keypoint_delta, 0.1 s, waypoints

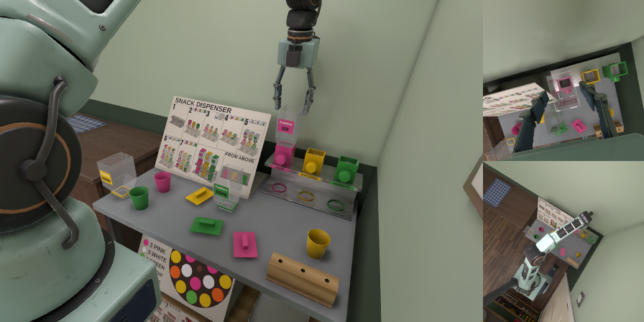R 165 188 721, 8 98 16, 89 0 -45, 76. Base. Camera 506, 2 48 88, 100 -5 0

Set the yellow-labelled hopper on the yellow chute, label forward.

R480460500500500500500500500 B500500500
